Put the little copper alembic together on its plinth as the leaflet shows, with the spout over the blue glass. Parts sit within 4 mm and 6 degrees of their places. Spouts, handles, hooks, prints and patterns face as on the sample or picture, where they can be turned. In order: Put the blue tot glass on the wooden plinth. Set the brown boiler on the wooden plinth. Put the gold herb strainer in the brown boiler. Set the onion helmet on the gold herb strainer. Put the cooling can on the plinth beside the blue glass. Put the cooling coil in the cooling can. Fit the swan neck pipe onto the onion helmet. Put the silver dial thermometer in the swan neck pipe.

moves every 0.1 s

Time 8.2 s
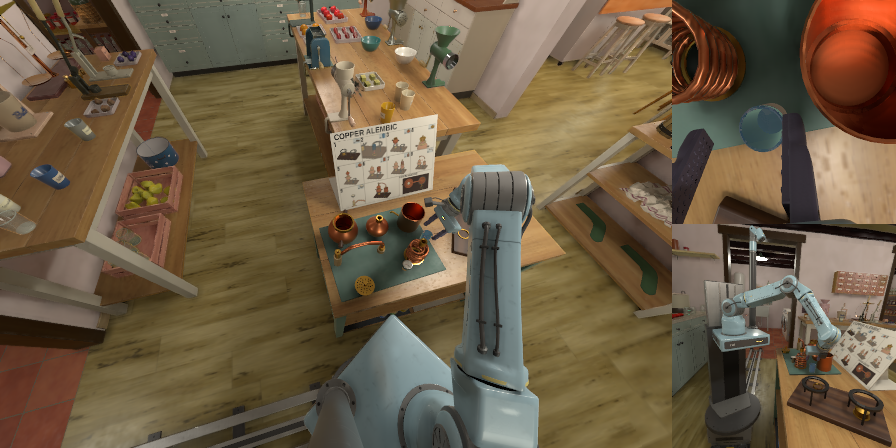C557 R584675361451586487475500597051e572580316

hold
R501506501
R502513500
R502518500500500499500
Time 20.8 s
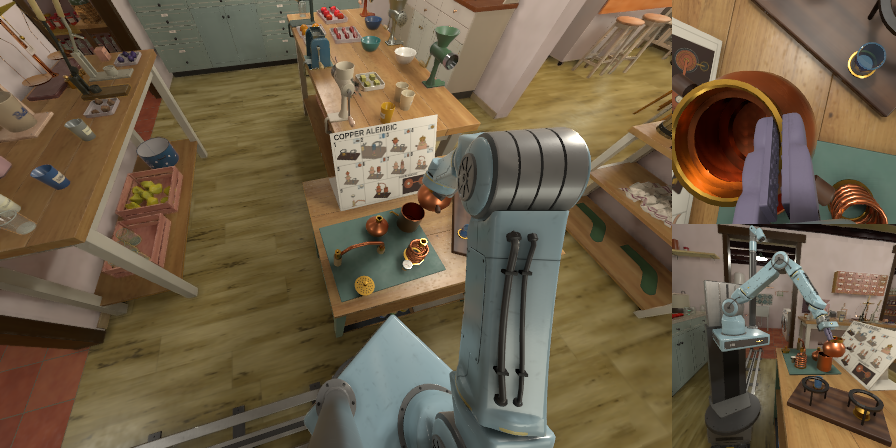C558 R599642374552577538560500420004e553547298

R562500514501502500500
R562501513501502501500
R561501513501502501500
R562501514501502500500
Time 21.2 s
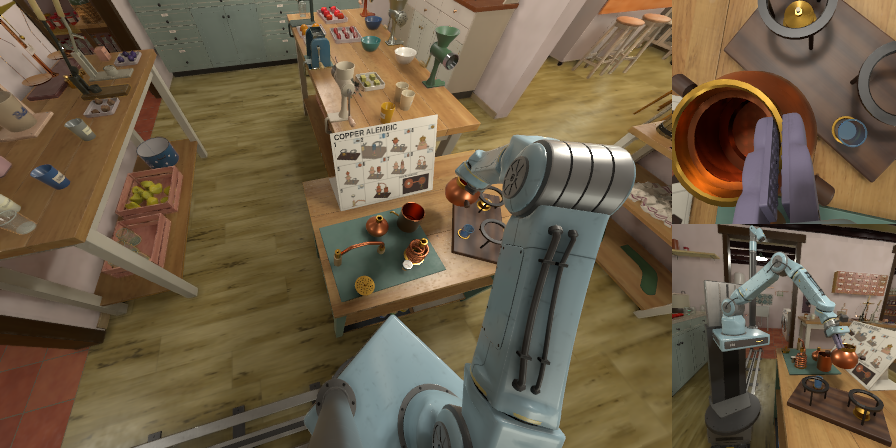C558 R626643379553577536557500418004e574554301

R561502514501502500500
R561502514501502500500
R559504513501502500500
R553506513
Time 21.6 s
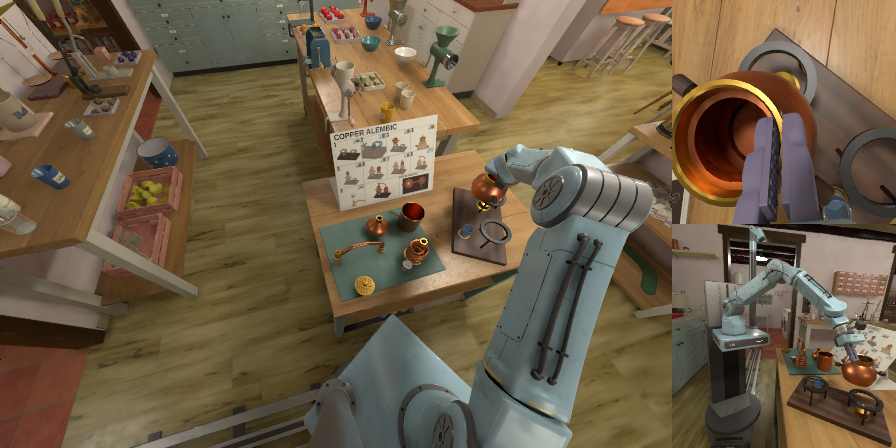C558 R653645385554577534554500416004e594568302

R537507510501501500500
R523506506
R508503504
R501500502
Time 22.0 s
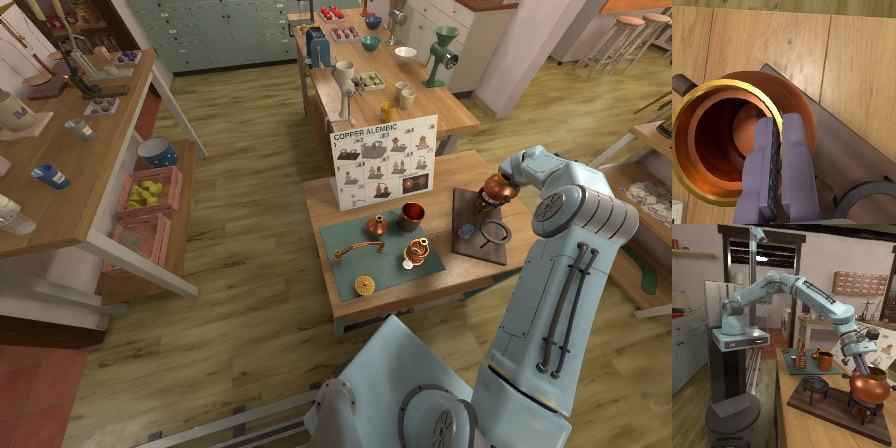C558 R665648388555576534553499415004e602579303

hold
hold
hold
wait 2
R499498500502500501500
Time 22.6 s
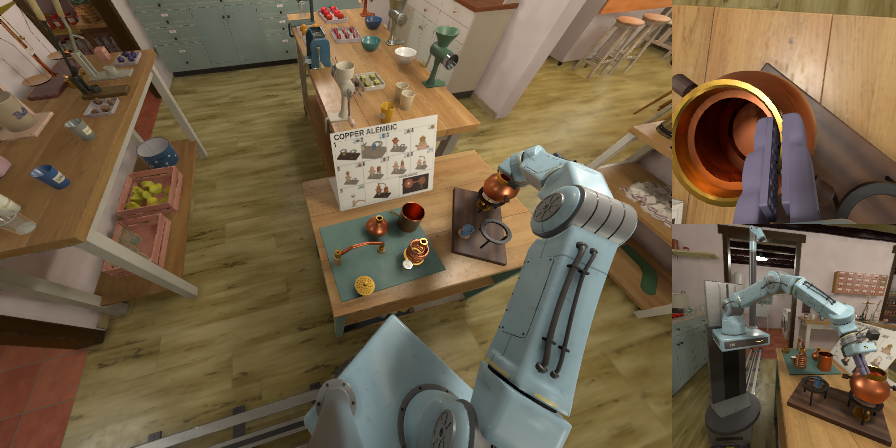C558 R665648388555576534553500415004e602579303

hold
R500498500501500500500
hold
hold
R499499500
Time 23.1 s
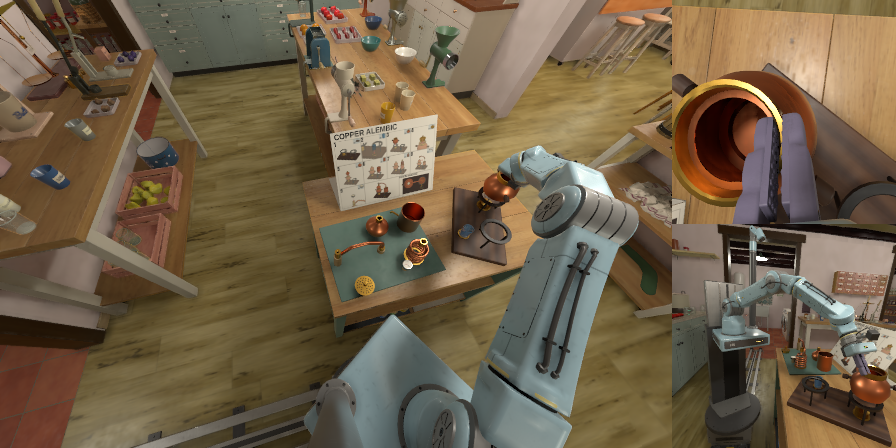C558 R665648388555576535553500415004e602579303

R499501500500502500500
R498504499500503500500
R498504499501503500500
R499503499501503500500
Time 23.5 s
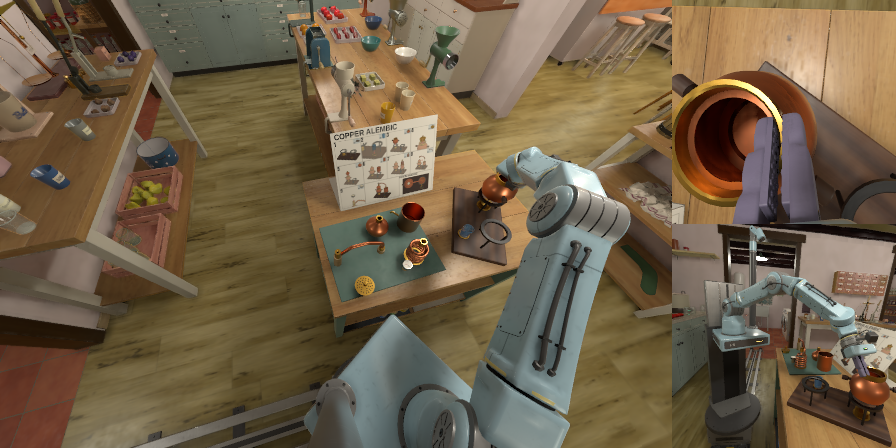C558 R664650388556576533550500413004e601580304

R499503499
R499505500500502500500
R499504500
R499504500
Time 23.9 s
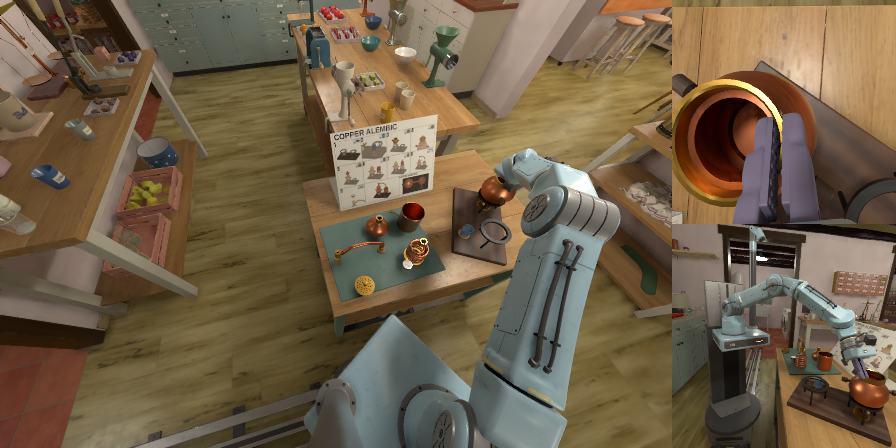C558 R664653388557576530547500412004e600582306

R499504499
R500504499
R500502500
hold
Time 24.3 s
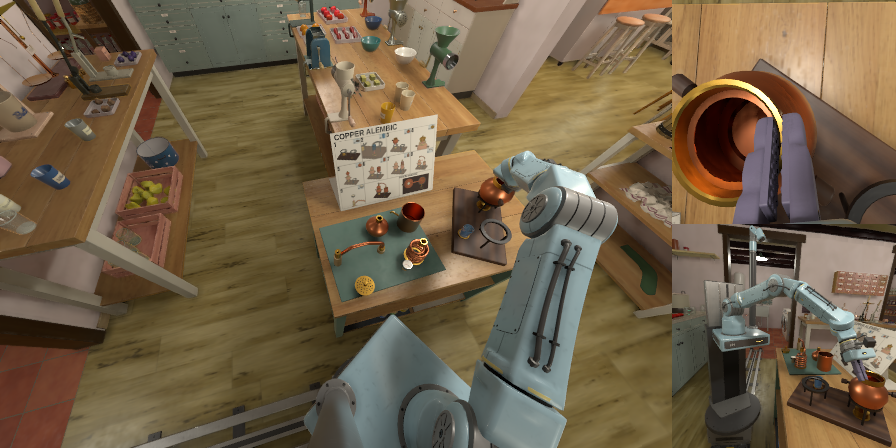C557 R664654388557576531548500412004e600582306

hold
R500499500
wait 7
R500500500500500500511
hold
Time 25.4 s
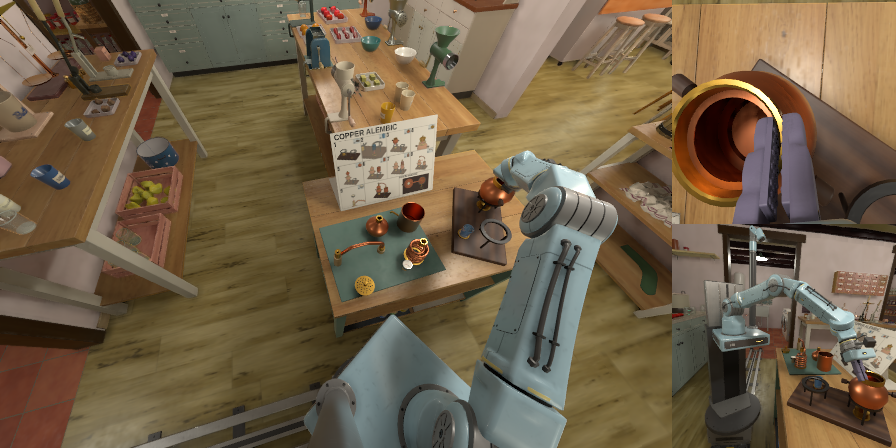C557 R664654388557576530548500412007e600582306

hold
hold
R500499500
R500492499
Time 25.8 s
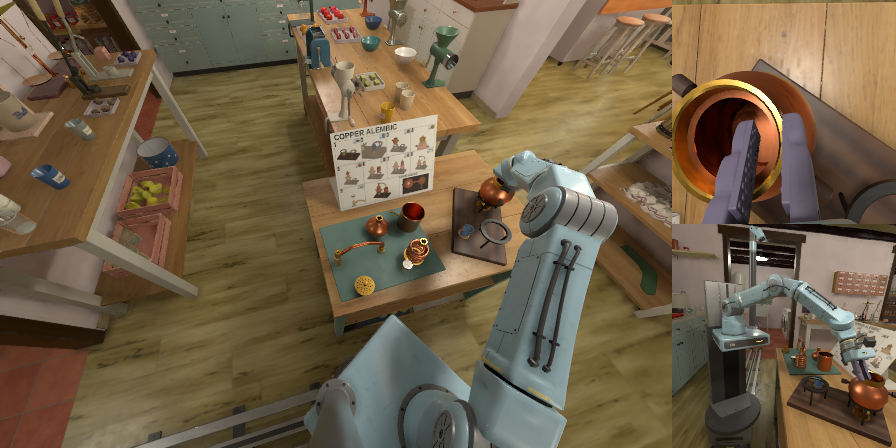C558 R664654388557576531548500412017e600582306

R498483498
R488475492
R475472486
R462479478
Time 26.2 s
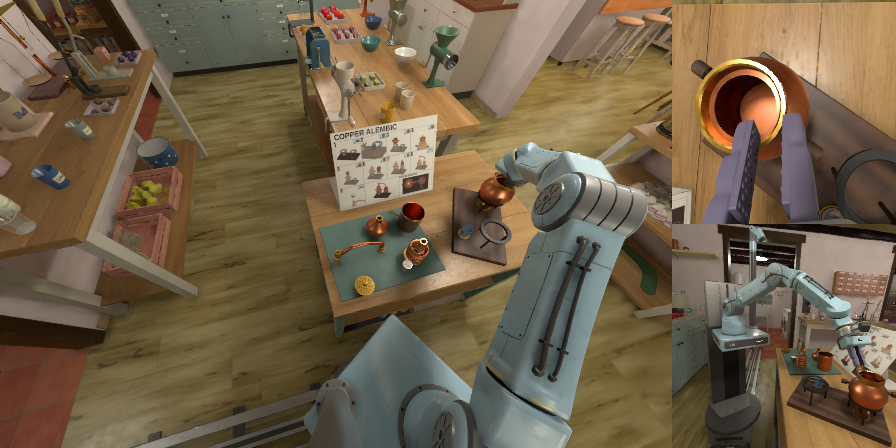C557 R657643383557576531548500412017e596571303

R454492472500500500503
R448500469
R446503468
R445506468
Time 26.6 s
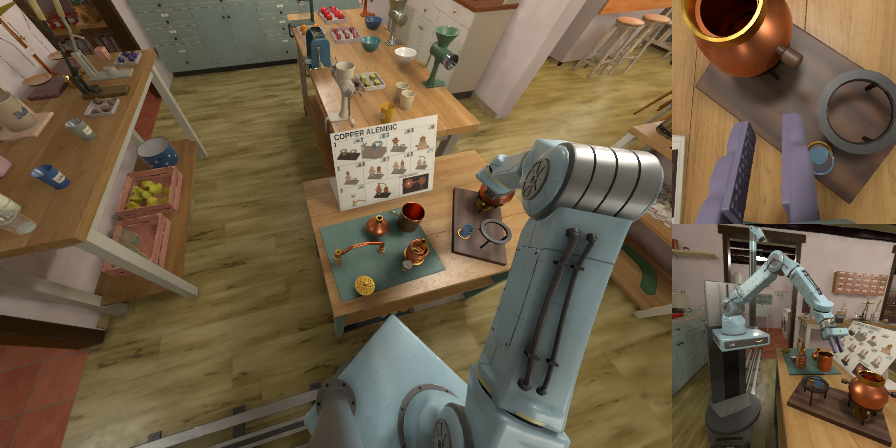C557 R634643370557576531548500412020e578553299

R445509468
R445510468
R445510468
R446511469
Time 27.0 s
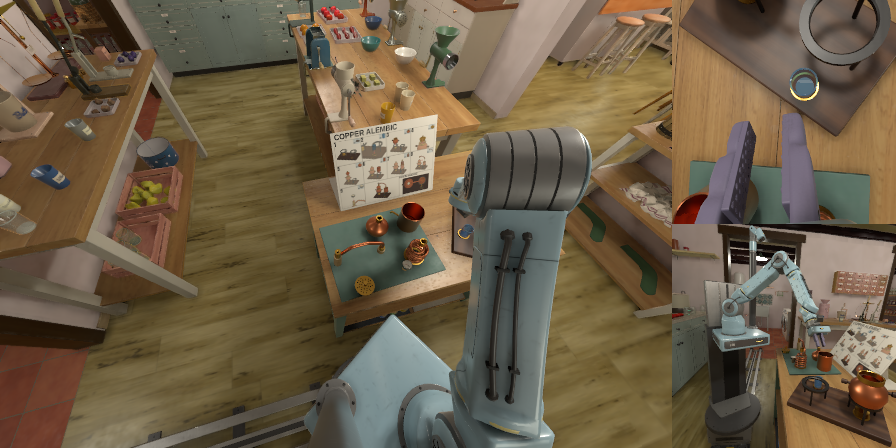C557 R611647356557576531548501412020e552547298

R447511469499501500503e444498492
R447512469e452498489
R447512468e457497486
R446513468e462497485
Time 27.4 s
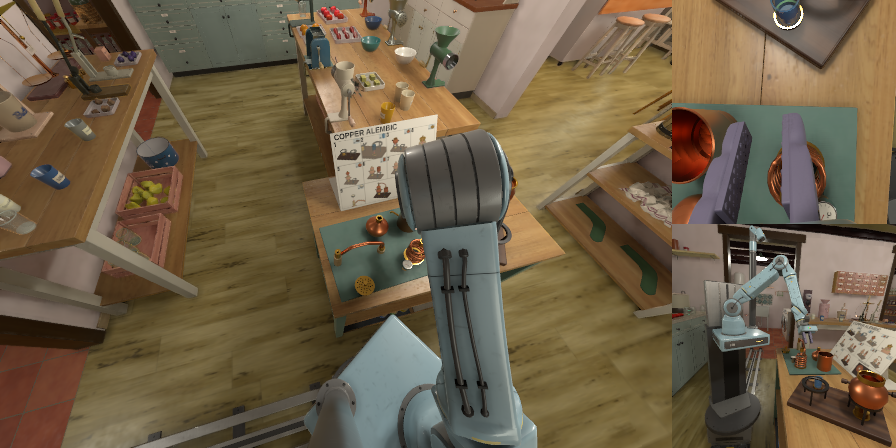C557 R587652343557577531547500412023e530546293

R446513468
R446514468
R447514469
R446515468
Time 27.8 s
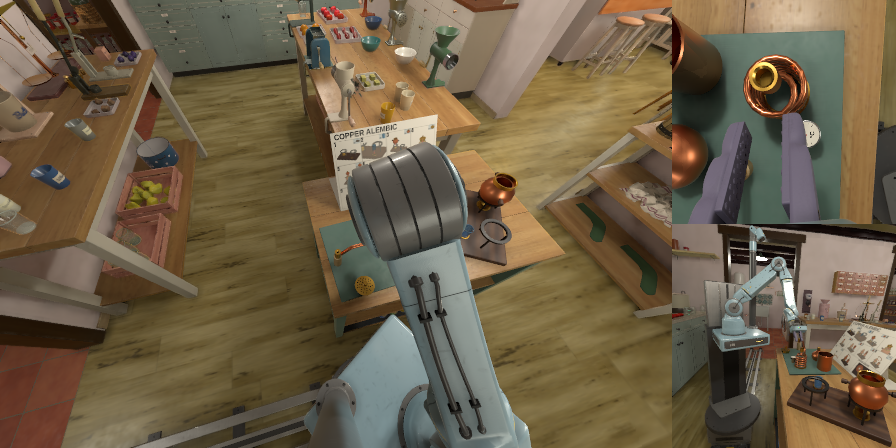C557 R564657329557577531547500412023e516545286

R447515468500501500503e466506483
R447517469
R447518469
R450519470
